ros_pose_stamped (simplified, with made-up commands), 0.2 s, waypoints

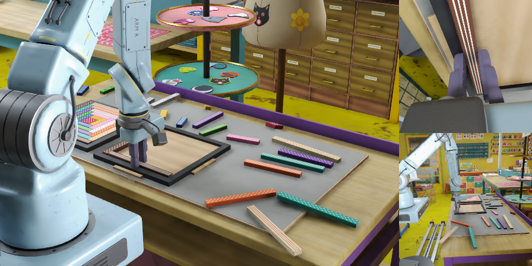R 414 124 752, 1 1 -100, 100 0 1, 15. Base. Camera -446 -706 1352, 73 55 -41, 60 -80 -1
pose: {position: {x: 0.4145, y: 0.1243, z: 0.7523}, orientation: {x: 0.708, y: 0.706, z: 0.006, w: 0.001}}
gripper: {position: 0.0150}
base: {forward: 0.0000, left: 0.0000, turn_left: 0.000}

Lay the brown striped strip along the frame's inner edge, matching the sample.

pose: {position: {x: 0.4142, y: 0.1245, z: 0.7529}, orientation: {x: 0.707, y: 0.707, z: 0.004, w: 0.001}}
gripper: {position: 0.0252}
base: {forward: 0.0000, left: 0.0003, turn_left: 0.000}
